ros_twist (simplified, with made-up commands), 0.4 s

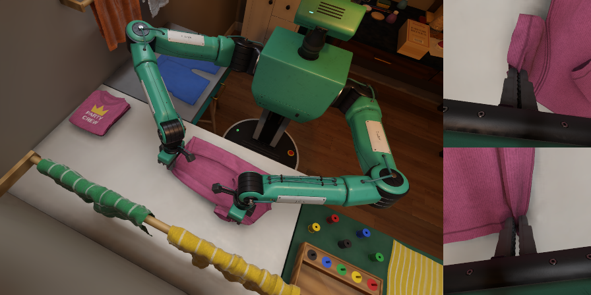R 574 -313 809, 18 0 -98, 98 -4 18, 6. L 657 -4 854, 19 -1 -98, -98 5 -19, 2. Base. Camera 871 -35 1664, -48 -14 -87, -42 90 9

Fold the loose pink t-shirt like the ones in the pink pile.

right_twist: {linear: {x: -0.028, y: -0.001, z: 0.022}, angular: {x: -0.02, y: -0.25, z: 0.00}}
right_gripper: {position: 0.007}
left_twist: {linear: {x: -0.105, y: 0.005, z: 0.063}, angular: {x: -0.01, y: -0.30, z: 0.00}}
left_gripper: {position: 0.000}
cmd_vel: {linear: {x: 0.000, y: 0.000}, angular: {z: 0.000}}
